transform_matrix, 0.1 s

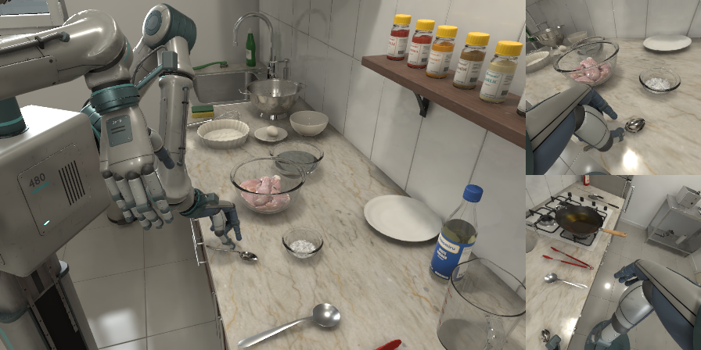R 415 -45 1227, 14 36 -92, 42 -87 -27, 93, tips 15 -10 122, 21 103 119, 4 105 123, -13 105 119, -28 101 98. L 428 164 953, 42 -11 -90, -7 -99 9, 5, tips 15 -31 122, 16 -64 123, 6 -36 87, -9 -31 78, -19 -32 70. Camera 713 -445 1545, -28 80 -52, 94 33 0
right matrix: 0.896 0.421 0.145 0.415 0.349 -0.866 0.358 -0.045 0.276 -0.270 -0.922 1.227; gripper: 0.093; thumb: 0.015 -0.010 0.122; index: 0.021 0.103 0.119; middle: 0.004 0.105 0.123; ring: -0.013 0.105 0.119; little: -0.028 0.101 0.098
left matrix: 0.906 -0.069 0.419 0.428 -0.026 -0.994 -0.108 0.164 0.423 0.086 -0.902 0.953; gripper: 0.005; thumb: 0.015 -0.031 0.122; index: 0.016 -0.064 0.123; middle: 0.006 -0.036 0.087; ring: -0.009 -0.031 0.078; little: -0.019 -0.032 0.070

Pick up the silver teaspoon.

right matrix: 0.895 0.421 0.145 0.414 0.349 -0.866 0.359 -0.045 0.276 -0.271 -0.922 1.228
left matrix: 0.905 -0.071 0.419 0.427 -0.027 -0.994 -0.110 0.157 0.424 0.088 -0.901 0.933; thumb: 0.015 -0.030 0.122; index: 0.016 -0.065 0.123; middle: 0.006 -0.036 0.086; ring: -0.009 -0.031 0.077; little: -0.018 -0.033 0.070
